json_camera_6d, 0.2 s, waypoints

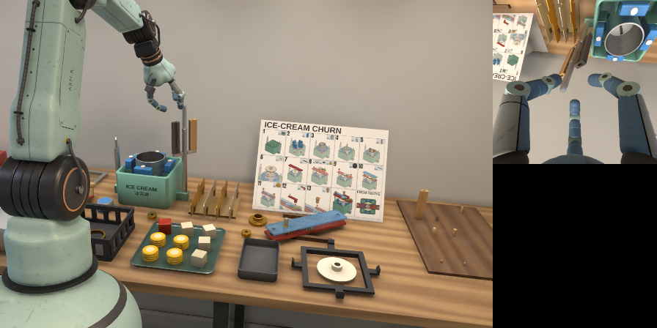R -222 -185 1278, 24 69 68, -78 -27 56, 45, tips 0 -30 146, 26 15 147, -27 15 146. Base. Camera 679, 5 -92 -39
{"arm": {"position": [-0.222, -0.185, 1.278], "rotation": [-0.572, 0.666, -0.478, -0.783, -0.270, 0.561], "gripper": 0.045, "thumb": [0.000, -0.030, 0.146], "index": [0.026, 0.015, 0.147], "middle": [-0.027, 0.015, 0.146]}, "base": [0.000, 0.000, 0.000]}

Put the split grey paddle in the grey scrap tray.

{"arm": {"position": [-0.237, -0.167, 1.277], "rotation": [-0.575, 0.767, -0.284, -0.713, -0.300, 0.634], "gripper": 0.045, "thumb": [0.000, -0.030, 0.146], "index": [0.026, 0.015, 0.147], "middle": [-0.026, 0.015, 0.146]}, "base": [0.000, 0.000, 0.000]}
